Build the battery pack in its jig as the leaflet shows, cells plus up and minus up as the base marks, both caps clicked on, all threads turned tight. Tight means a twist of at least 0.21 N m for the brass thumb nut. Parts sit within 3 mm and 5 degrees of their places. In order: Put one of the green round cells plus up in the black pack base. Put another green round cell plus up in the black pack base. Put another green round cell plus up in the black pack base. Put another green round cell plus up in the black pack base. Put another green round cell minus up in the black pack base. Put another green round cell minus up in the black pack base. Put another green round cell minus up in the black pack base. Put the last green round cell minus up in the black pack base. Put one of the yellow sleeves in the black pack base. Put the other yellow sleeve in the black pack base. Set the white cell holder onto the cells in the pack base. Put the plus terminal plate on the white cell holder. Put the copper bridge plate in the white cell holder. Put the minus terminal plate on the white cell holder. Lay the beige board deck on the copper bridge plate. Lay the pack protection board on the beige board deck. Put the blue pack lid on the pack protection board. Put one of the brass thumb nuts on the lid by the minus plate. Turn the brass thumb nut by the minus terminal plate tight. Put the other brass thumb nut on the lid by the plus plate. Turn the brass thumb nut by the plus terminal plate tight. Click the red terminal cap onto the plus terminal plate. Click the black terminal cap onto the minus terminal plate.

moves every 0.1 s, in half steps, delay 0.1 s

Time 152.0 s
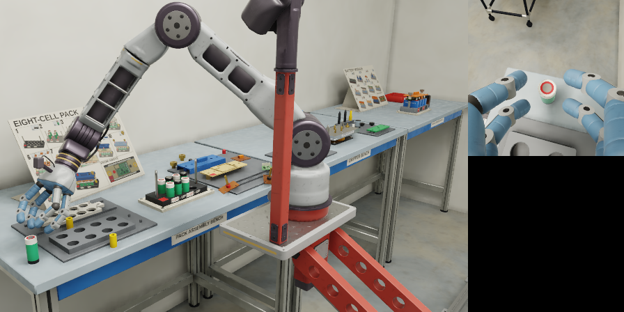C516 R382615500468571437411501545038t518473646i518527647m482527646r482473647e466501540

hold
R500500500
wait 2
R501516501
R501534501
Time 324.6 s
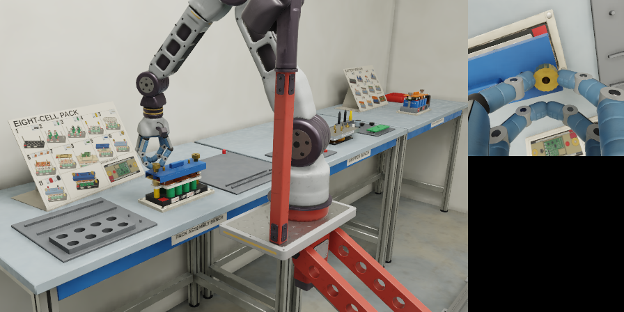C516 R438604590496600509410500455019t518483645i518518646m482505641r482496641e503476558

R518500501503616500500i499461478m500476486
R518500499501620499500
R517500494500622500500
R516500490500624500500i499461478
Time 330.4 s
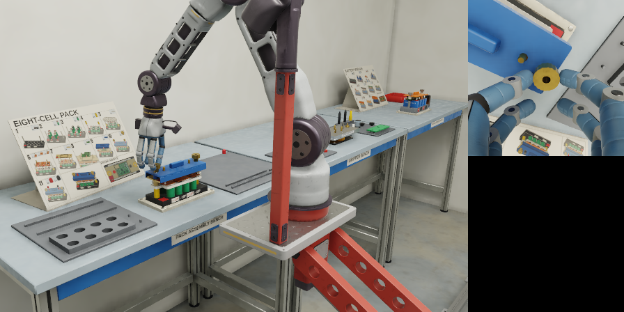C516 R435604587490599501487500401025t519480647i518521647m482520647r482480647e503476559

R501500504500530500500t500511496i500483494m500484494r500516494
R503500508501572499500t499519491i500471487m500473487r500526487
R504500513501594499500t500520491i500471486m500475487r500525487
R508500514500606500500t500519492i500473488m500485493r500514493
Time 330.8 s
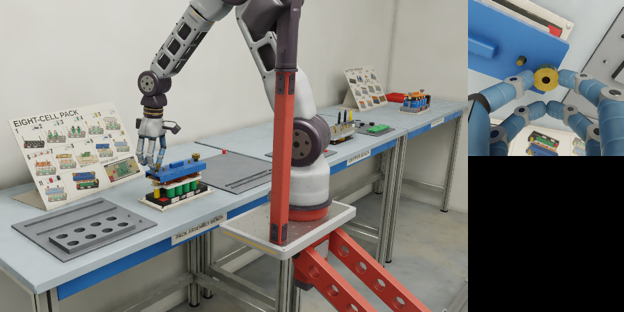C516 R435604588491599504464500407020t518482646i518518646m482505641r482494641e503476559

R511500511500610500500t500516494i500477491m500490496r500510497
R514500509500612500500t500515495i500479492m500492497r500508498
R516500507501614499500t500513495i500481492m500494497r500506498
R517500503501616499500t500512496i500483494m500495498r500504498
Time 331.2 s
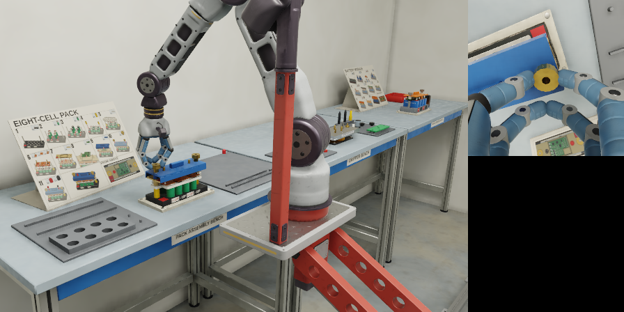C516 R438604590496599509408500460020t518483646i518519646m482506642r482494642e503476558

R517500500501618499500t500510496i500485495m500498499r500502499
R517500497500618500500t500508497i500488496m500501500r500499500
R516500493500618500500t500507498i500490497m500502501r500498501
R514500489501616499500t500506498m500502501r500497501
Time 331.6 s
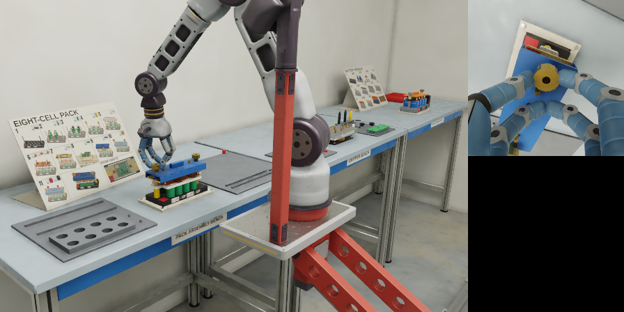C516 R442604590504600509409500542021t518482646i518519647m482507643r482493643e502476558

R511500486501616499500
R510500484500616500500i499491497m500502501
R506500483500618500500t501505498i499491497
R503500483500616500500i499490497
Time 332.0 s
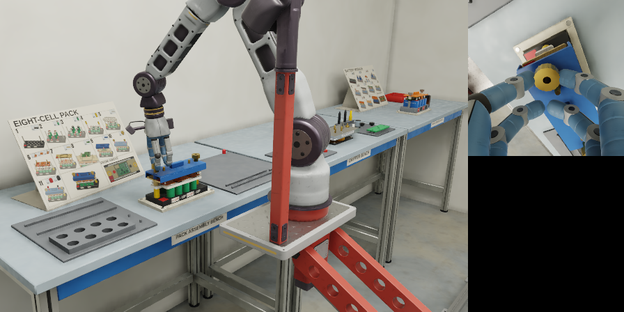C516 R444604587510599503470500595022t518482646i518520647m482509644r482491644e501477559

R497500483501616499500i499490497
R494500483500616500500t500506498i499488496m500499499r500501500
R490500484500616500500t500507498i499488496m500498499
R490500487500616500500i499487496r500502500
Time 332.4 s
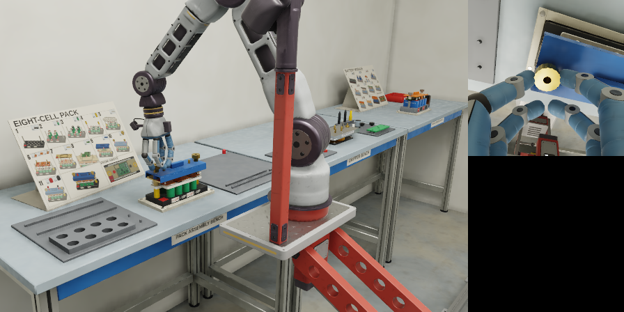C516 R443604583509599495551500586022t519483646i518520647m482509644r482491644e501477559

R486500489500616500500i499488496
R484500493500614500500t500506498i499488497r500501500
R484500496500608500500t500505498i499490497m500501500r500499500
R486500500500596500500t500502499i500496499r500499500
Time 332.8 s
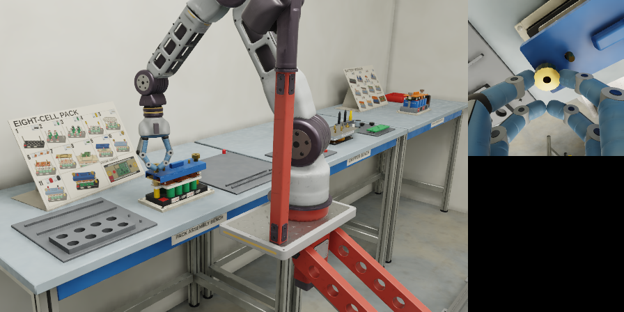C516 R440604582502599490598500521021t519483646i518520647m482508643r482492644e501477560

R489500500500580500500t501500500i500501500m500501500
R492500500500552500500t500499500
R497500500500524500500i500501500m500501500r500499500
Rt500499500i500501500r500498500
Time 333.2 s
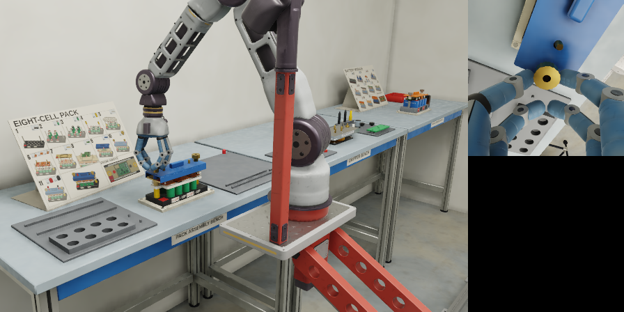C516 R438604581497599490596500473024t519481647i518522647m482509643r482491644e502477560

R500500500t500498500i500502500m500503500r500497500
Rt500494500i500505500m500508501r500492501
Rm500512502r500488502
Ri500503500m500512503r500488503
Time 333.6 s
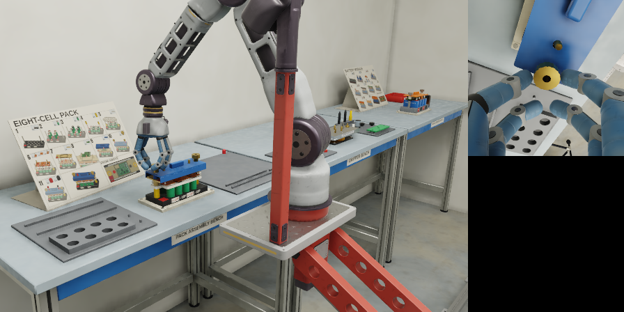C516 R438604581497599490596500472031t519477647i518524647m482513644r482486644e502477560

Ri500500499m500509502
Ri500499500r500495501
Ri500499500
hold
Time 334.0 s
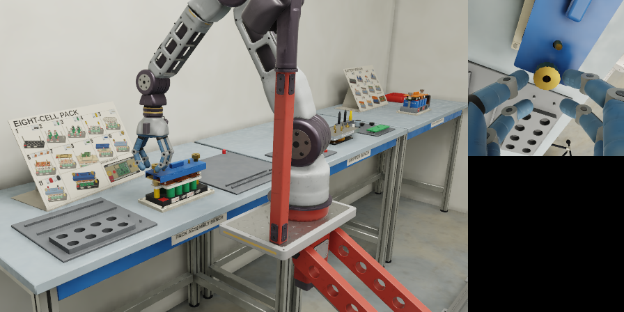C516 R438604582497599490596500472035t519475647i518525647m482524646r482476647e502477560

Rm500501501
R503500500500486500500
R506500500500460500500
R508502500500434500500
R513502501500412500500
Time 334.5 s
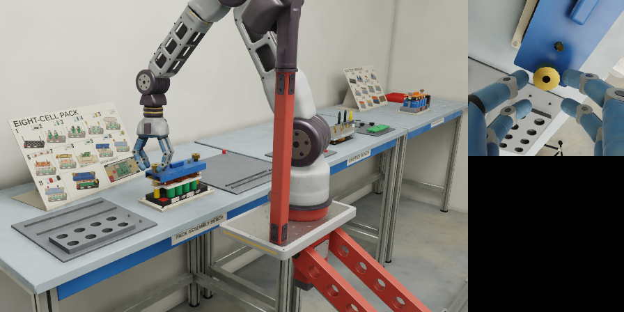C516 R439604581498599489599500484034t519475647i518525647m482525647r482475646e502477560

R514500503500398500500
R514498506500390500500
R514500509500386500500
R513500510500384500500
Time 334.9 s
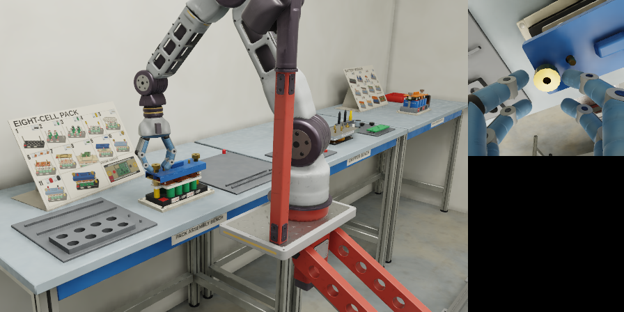C516 R442604582506599491586500551034t519475647i518525647m482525647r482475646e501477560

R510500513499384499500
R507500516499384499500
R504500518499384501500
R501500516499384501500
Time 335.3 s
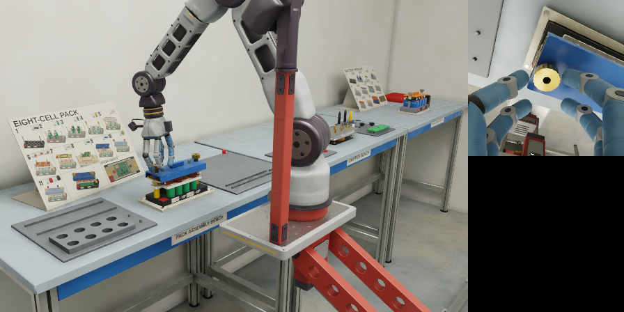C516 R444604585511599498520500598034t519475647i518525647m482525647r482475646e500477559

R497500517500384500500
R493500516500382500500
R490500513500382500500
R487500510500384500500
